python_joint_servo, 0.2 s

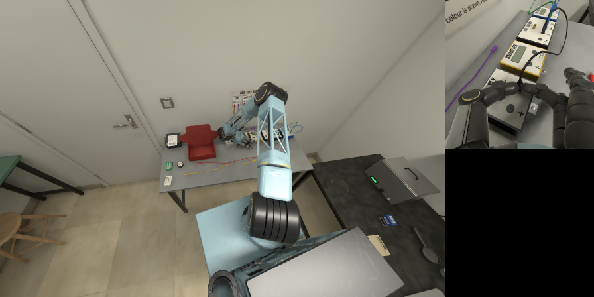R joints 30 75 30 96 67 -74 65, 733 -292 58, 14 -78 -60, -98 -17 0, 4, tips 0 -14 159, 30 95 176, 0 13 161, -30 95 176. Torso joints 685. Camera 8 179 1027, 56 -20 -80, -34 -94 0
arm.servo_j([0.525, 1.317, 0.523, 1.678, 1.166, -1.291, 1.138])
arm.gripper.move(0.004)
arm.move_thumb(0.000, -0.014, 0.159)
arm.move_index(0.030, 0.095, 0.176)
arm.move_middle(0.000, 0.013, 0.161)
arm.move_ring(-0.030, 0.095, 0.176)
torso.move(0.685)

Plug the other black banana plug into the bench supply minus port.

arm.servo_j([0.525, 1.323, 0.520, 1.674, 1.165, -1.286, 1.137])
arm.gripper.move(0.000)
arm.move_thumb(0.000, -0.001, 0.150)
arm.move_middle(0.000, -0.008, 0.147)
